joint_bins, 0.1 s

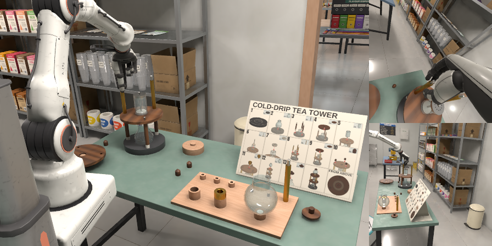R joints 0 18 96 20 38 -53, 719 83 295, 3 3 -100, 91 41 3, 29, tips 21 41 176, 34 91 178, 9 91 178, -14 58 89, -31 56 80. Torso joints 474. Camera -640 -561 731, 89 24 -39, 23 -97 -5

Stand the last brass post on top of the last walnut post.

128 128 128 128 128 128 54 128 128 128 128 128 128 128 128 128 128 128 129 128 128 129 128
